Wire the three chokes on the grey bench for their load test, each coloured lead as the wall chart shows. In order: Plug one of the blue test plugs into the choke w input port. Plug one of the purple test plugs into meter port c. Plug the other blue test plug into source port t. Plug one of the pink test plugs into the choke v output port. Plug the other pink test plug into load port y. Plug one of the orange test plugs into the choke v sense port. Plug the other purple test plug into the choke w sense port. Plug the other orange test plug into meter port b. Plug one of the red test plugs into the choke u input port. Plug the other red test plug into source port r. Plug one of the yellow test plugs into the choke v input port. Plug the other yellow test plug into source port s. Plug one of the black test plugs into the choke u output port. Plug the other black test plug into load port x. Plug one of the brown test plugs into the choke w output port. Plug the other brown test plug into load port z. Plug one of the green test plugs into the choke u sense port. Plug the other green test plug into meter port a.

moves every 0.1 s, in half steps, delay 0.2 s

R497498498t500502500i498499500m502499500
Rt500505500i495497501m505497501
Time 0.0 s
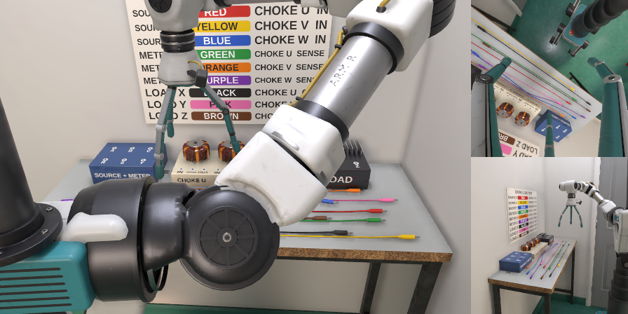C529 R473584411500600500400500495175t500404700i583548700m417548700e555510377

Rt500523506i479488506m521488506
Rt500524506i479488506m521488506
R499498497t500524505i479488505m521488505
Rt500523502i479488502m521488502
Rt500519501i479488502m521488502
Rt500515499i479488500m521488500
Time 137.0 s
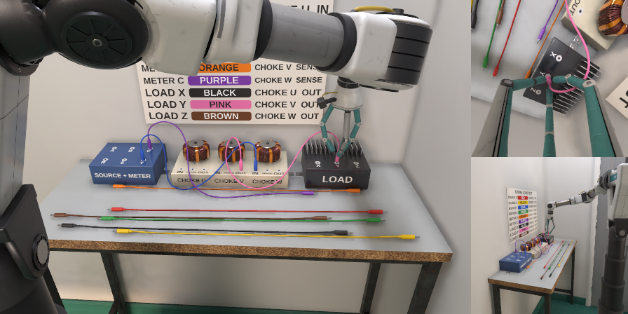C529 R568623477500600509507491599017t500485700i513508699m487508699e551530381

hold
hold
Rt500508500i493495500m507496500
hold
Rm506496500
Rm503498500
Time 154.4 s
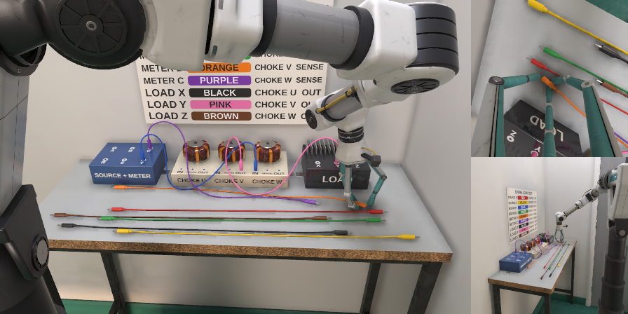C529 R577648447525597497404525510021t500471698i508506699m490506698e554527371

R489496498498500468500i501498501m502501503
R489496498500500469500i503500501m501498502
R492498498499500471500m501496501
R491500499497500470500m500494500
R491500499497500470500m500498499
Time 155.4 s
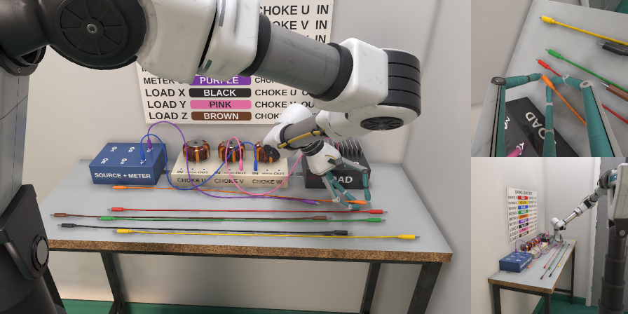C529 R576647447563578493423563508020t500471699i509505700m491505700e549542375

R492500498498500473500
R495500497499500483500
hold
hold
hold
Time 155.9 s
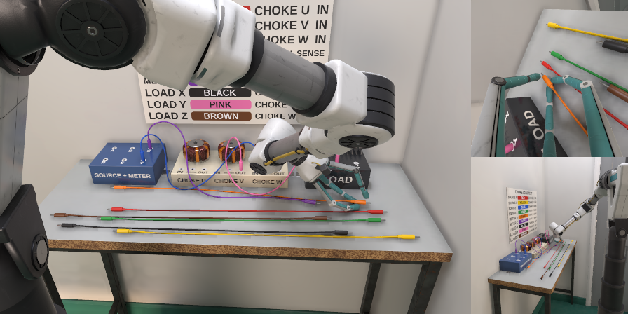C529 R576647447576565491435576507021t500471699i509505700m491505700e543551378

Rt500507500i498499499m502499500
R497496498t500512501
Rt500512500
Rt500509500i499500500
Rt500506499
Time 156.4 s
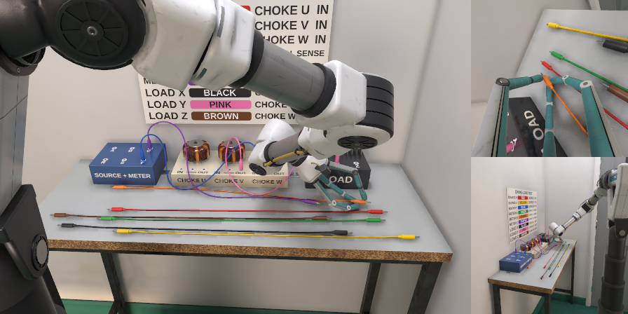C529 R576647447576565492436576507013t500480700i508504699m492505700e543551378

Rt500507499i498499500m503499499
Rt500508498i497497500m503498499
Rt500508498i497496499m504497498
Ri496494498m504495498
Rt500504498i495493497m504494498
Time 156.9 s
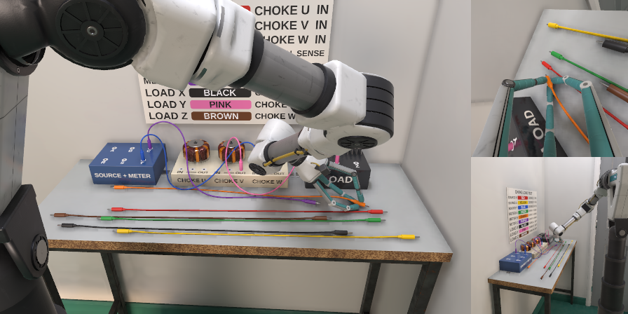C529 R576647447576565492436576507008t500489699i508506701m492506700e543551378

Rt500502498i494492496m504493498
hold
hold
hold
R499482497t500503500i496499499m505499499
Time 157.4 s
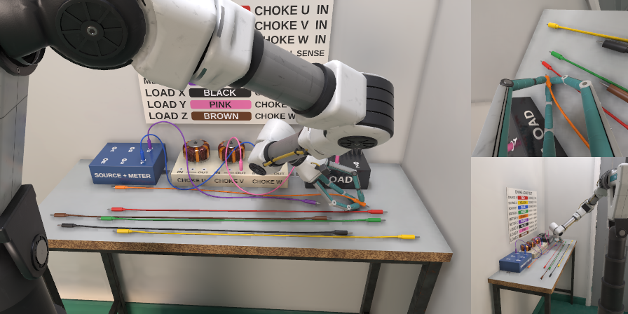C529 R576647447576565492436576507008t500486699i508503699m492502699e543551378

R497468498500502500500t500507498i490496496m511496496
R490450501501506503500t500512496i484492493m516493493
R481442505502510508500i484491493m515491493
R468434511503518514500i485490493e511470513
R457430514505526519500
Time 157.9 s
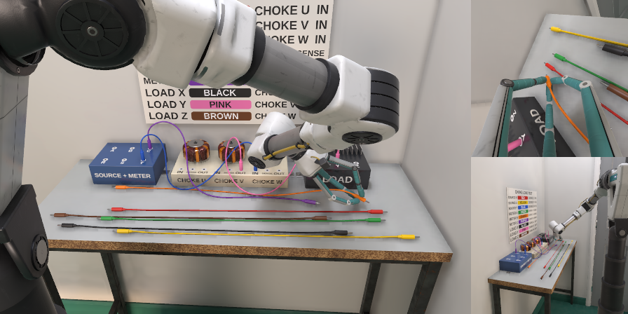C529 R575641447575565490435576508006t500487699i507504699m494503699e544549378

R447430519506532522500
R444430520507534523500
R439434520509536524500
R435440519511536525500
R429452521512536523500
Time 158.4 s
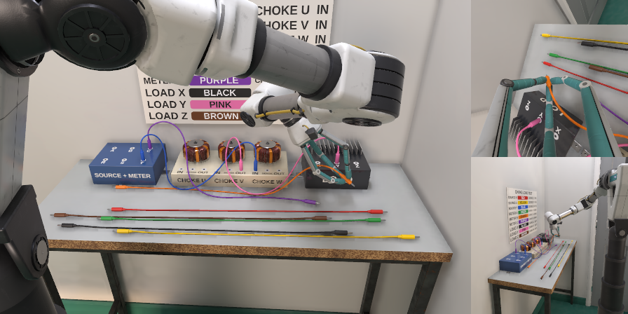C529 R563627451559578479428563528006t500487699i507504699m494503699e545543382

R426462523514536523500
R421472523514536523500
R418476524516536524500
R417478523517536522500e490496520
R417480523518536520500e495490516
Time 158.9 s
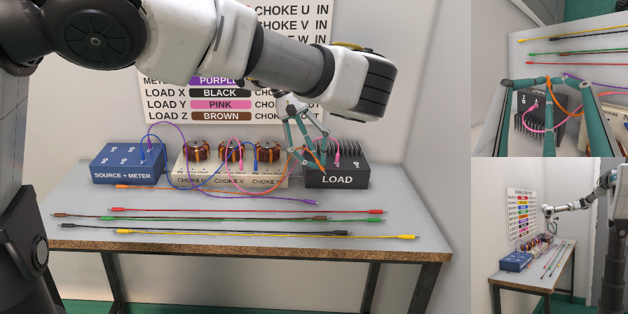C529 R545620456538589474429546554006t500487699i507504699m494503699e543544387

R419478522519536518500e497492512
R418480521519536518500e497502505
R416480520522536518500
R416480520523536516500i486489493m513490494
R416480520524536514500
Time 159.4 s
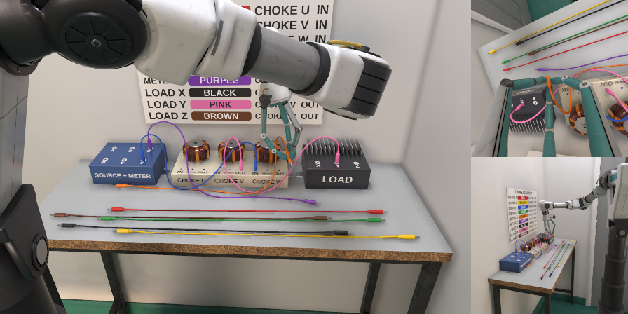C529 R528617462520596479441529575006t500487699i507504699m494503699e542543389

R414480519522536513500
R414482519523536512500
R414482519526536511500
R415482517527536509500
R415482517527536509500
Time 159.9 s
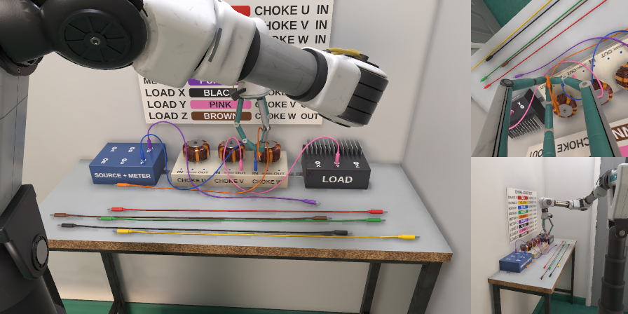C529 R509613468507600493462509592006t500486699i507503699m494502699e541546388

R420490520525536508500
R432502525526534506500
R450524529526534504500
R468542530527534502500
R484556527522530502500i485492493m515493493
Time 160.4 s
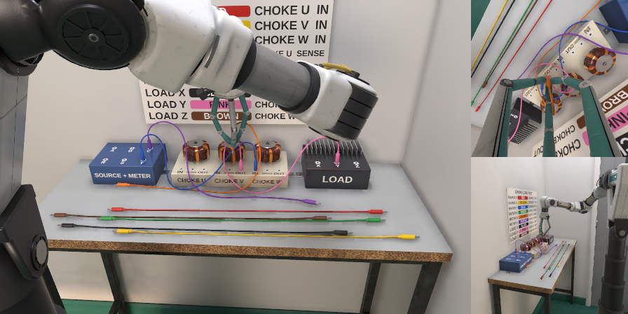C529 R492612474502599512488488599006t500486699i507503699m494502699e538552388

R494560522519522500500
R496556514512514500500
R499546506
R499528502
R498512499503500499500
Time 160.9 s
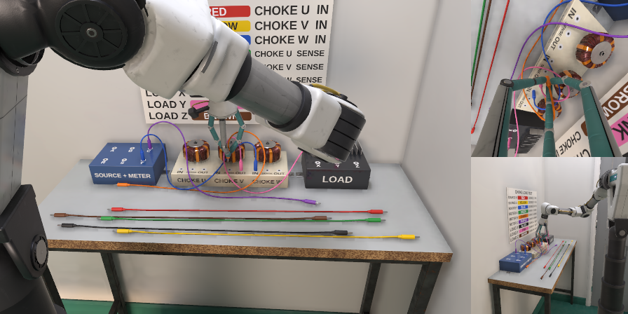C529 R489625481505597525507475597006t500487699i507503699m494503699e533562384

hold
hold
R499496497
hold
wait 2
R500496500
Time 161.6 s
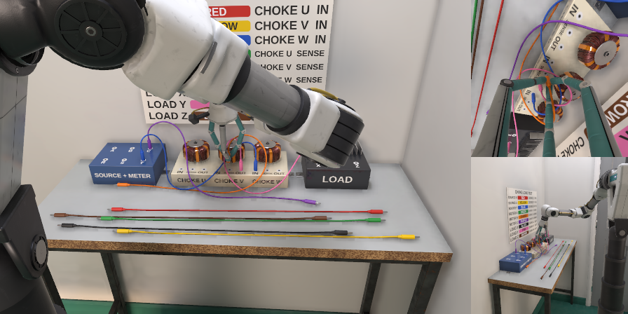C529 R489627481505596526507474596006t500487699i507503699m494503699e533562384

hold
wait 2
R499508502494502499500t500513495i482490492m517491492
R497516505489502496500t500515495i480489491m519490491
R497518505489500496500m520489491
R496514502t500515495
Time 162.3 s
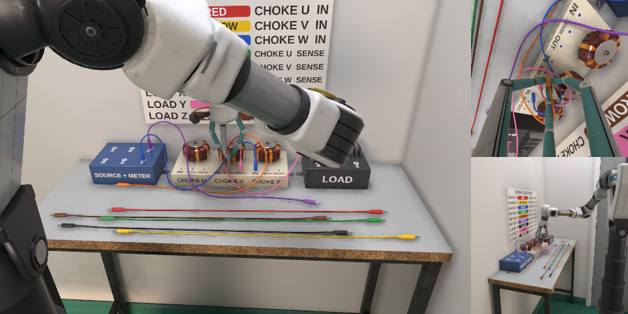C529 R490627481506597525507474596005t500487699i506504699m494503699e532563384

R500508500
R501508498
R501508498
R499510497
hold
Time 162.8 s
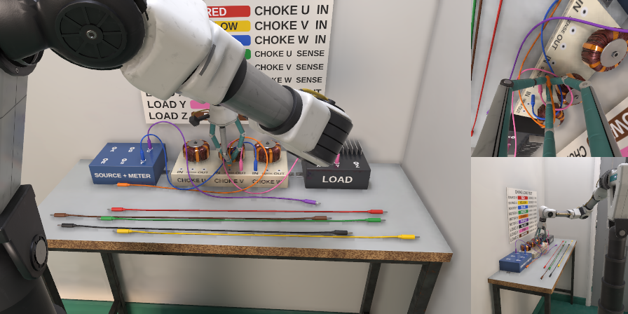C529 R490631482507598520507479598005t500487698i506504699m494503699e529564387

hold
hold
R498508496t500516494i479487490m521488490
R498512496
R496516495
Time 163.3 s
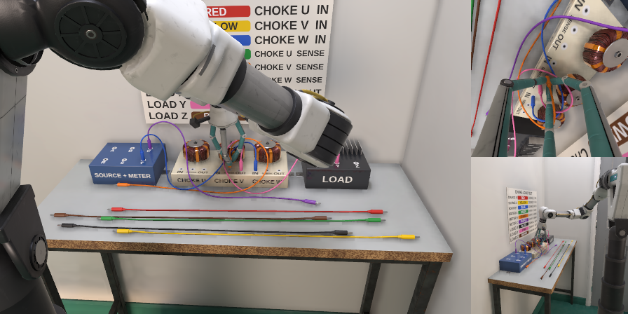C529 R490632482507598520507479598005t500487698i506504699m494503699e529564387

R497518493
R499518495
R499522495
R499524495
R497526493
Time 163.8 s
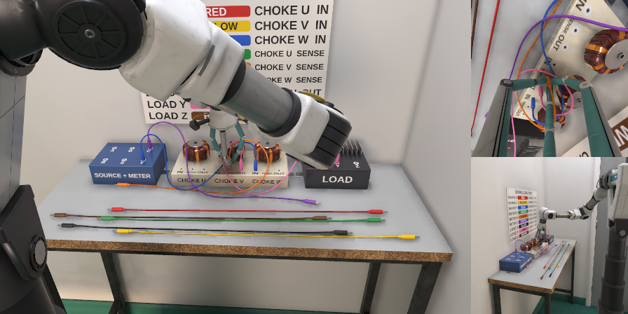C529 R490633482508597521507478597005t500488698i506505699m495504699e529565387

hold
R498520496
hold
hold
R498508496t500512496i484486491m517488491
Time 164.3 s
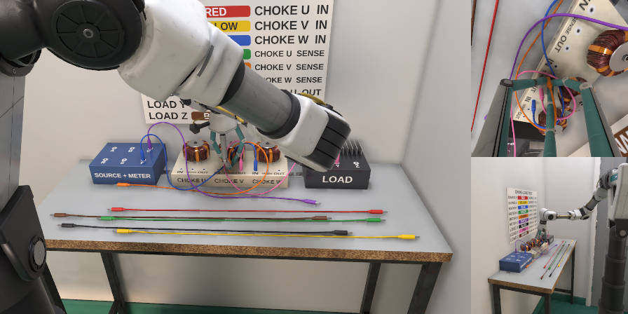C529 R490635481508597521507478597004t500489697i504507699m495505699e529566386

R498504496t500504499i495493496m506495496
R499500497t500495502i508500500m493502500
R499494497t500492502i512502501m488504501
R498476496t500492503i514502502m487505502
R497452493500502500500t500495501i511503502m489505502
R497428486t500499500i508503501m492504501
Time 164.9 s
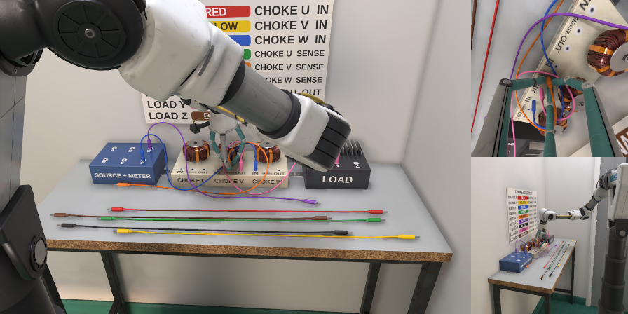C529 R490635481507598520507479598017t500483699i512508699m488507698e529565386

R498412476499502502500i503502500
R504402463497504501500t500501500i498500500
R513404452496506502500i496499500m501500500
R534426446496506502500m504498500
R561452445496506502500
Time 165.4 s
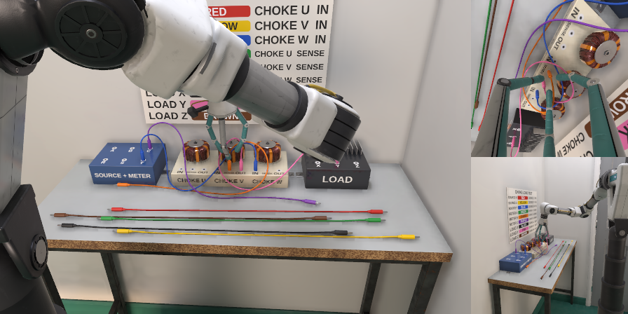C529 R490621478507598520508479598031t500481699i520511700m479512700e533561386

R588482446496506502500e572422434
R606502447496506502500m501499500
R614514449496508502500
R613516451
R597512458499506502500e553370450
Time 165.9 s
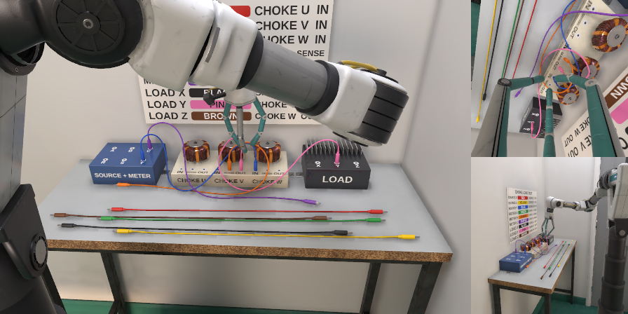C529 R507613465506598517514482597026t500481700i517510700m483509700e549542371

R578508467499504502500e537390466
R562506474499504502500e519450465
R562512474e504514454
R577524469497504501500e496554440
R591540464497506501500e493560438
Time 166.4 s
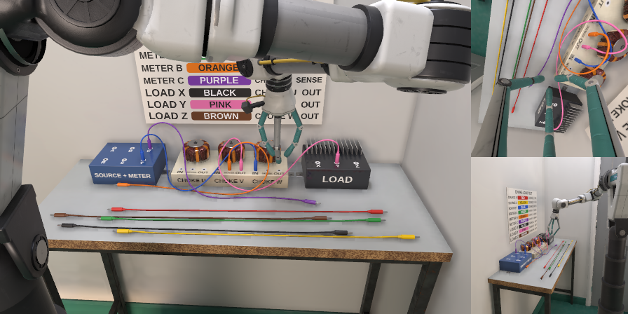C529 R525615458505599516518483597026t500481700i517510700m483509700e557524363

R590560470496508502500e492546455
R580576480e493528480
R560578489499506502500e494520499
R543570495e494516506
R524544495500504500500
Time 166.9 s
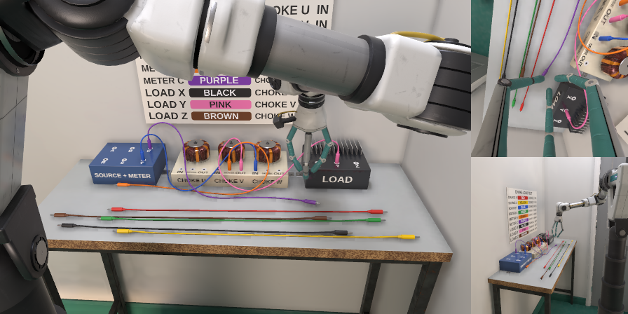C529 R543626452503599514522486597026t500481700i517510700m483509700e555534353

hold
hold
hold
hold
hold
